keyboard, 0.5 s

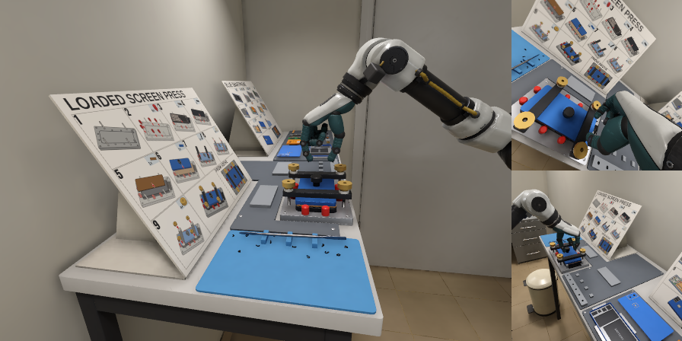R 137 159 577, 0 100 1, -97 0 24, 18, tips 15 24 124, 15 70 125, 7 43 73, -10 40 64, -22 40 57. Base. Camera 240, -2 31 95, 100 6 0

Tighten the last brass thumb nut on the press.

> d39 f7 s10 q49 middle 0 0 1 ring 0 0 1 little 0 0 2
